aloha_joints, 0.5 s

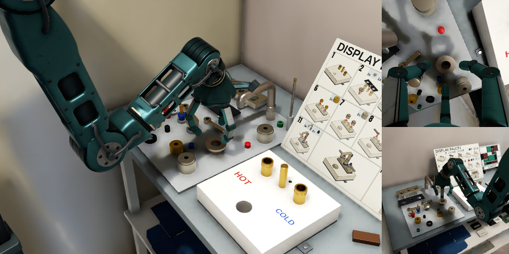R joints 6 5 115 17 -83 157, 453 -7 69, 0 0 -100, -94 -35 0, 65, tips 0 -41 152, 35 20 152, -35 20 152. Torso joints 767. Base. Camera -131 -602 693, 52 61 -59, 74 -67 -4
[0.103, 0.087, 2.000, 0.293, -1.450, 2.743, 0.44, 0.000, -0.041, 0.152, 0.035, 0.020, 0.152, -0.035, 0.020, 0.152, 0.767, 0.000, 0.000, 0.000]

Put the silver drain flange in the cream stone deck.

[0.106, 0.081, 1.998, 0.301, -1.443, 2.729, 0.44, 0.000, -0.040, 0.152, 0.036, 0.021, 0.152, -0.035, 0.021, 0.152, 0.767, 0.000, 0.000, 0.000]
